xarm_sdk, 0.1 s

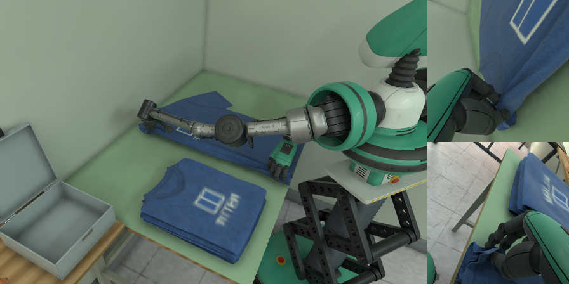R 145 245 29, 0 -1 -100, -56 83 -1, 0, tips 16 44 122, 28 55 125, 5 58 126, -13 51 122, -28 52 109. L 585 623 26, 36 28 -89, -67 74 -3, 0, tips 20 -42 124, 21 -58 127, 5 -41 123, -12 -47 122, -28 -49 109. Base. Camera -422 833 792, 69 -36 -63, -40 -91 8
right.set_servo_cartesian([144.6, 245.1, 28.6, -179.7, 0.0, -145.6])
right.set_gripper_position(0)
right.move_thumb(16.1, 44.0, 122.4)
right.move_index(28.4, 55.5, 125.3)
right.move_middle(5.4, 57.6, 126.5)
right.move_ring(-12.8, 51.0, 122.1)
right.move_little(-27.9, 51.9, 109.2)
left.set_servo_cartesian([585.0, 623.3, 26.2, -177.8, 26.8, -136.9])
left.set_gripper_position(0)
left.move_thumb(20.4, -42.5, 123.9)
left.move_index(21.2, -58.5, 127.5)
left.move_middle(4.5, -41.3, 122.6)
left.move_ring(-12.4, -47.2, 121.8)
left.move_little(-27.8, -49.1, 109.0)
base.move(0.0, 0.0, 0.0)

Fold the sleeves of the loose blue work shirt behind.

right.set_servo_cartesian([143.2, 246.4, 27.2, -179.7, 0.0, -145.6])
right.move_thumb(20.0, 76.3, 103.1)
right.move_index(20.0, 36.4, 115.9)
right.move_middle(5.2, 43.5, 119.6)
right.move_ring(-12.6, 49.5, 121.5)
right.move_little(-27.8, 51.9, 109.3)
left.set_servo_cartesian([584.2, 624.4, 25.3, -178.0, 26.8, -136.8])
left.move_thumb(21.2, -80.4, 102.0)
left.move_index(18.9, -29.3, 114.4)
left.move_middle(5.1, -36.7, 119.7)
left.move_ring(-12.4, -47.1, 121.8)
left.move_little(-27.7, -49.0, 109.0)
base.move(0.0, 0.1, 0.0)
